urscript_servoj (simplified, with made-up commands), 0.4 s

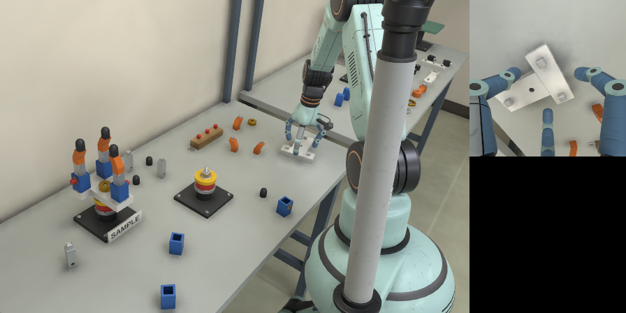R joints 47 30 112 13 32 -101, 290 -334 846, 0 0 -100, 72 69 0, 84, tips 0 -50 146, 43 25 146, -43 25 146. Torso joints 253. Base. Camera -167 821 1609, 43 -70 -57, -81 -58 11
servoj([0.8134, 0.5308, 1.9635, 0.2236, 0.5526, -1.7643])
rq_move(104)
set_thumb([0.000, -0.050, 0.146])
set_index([0.043, 0.025, 0.146])
set_middle([-0.043, 0.025, 0.146])
set_torso([0.253])
set_base([0.000, 0.000, 0.0000])

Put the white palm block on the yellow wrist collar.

servoj([0.8113, 0.5399, 1.9673, 0.2254, 0.5341, -1.7646])
set_index([0.044, 0.026, 0.146])
set_middle([-0.044, 0.026, 0.146])
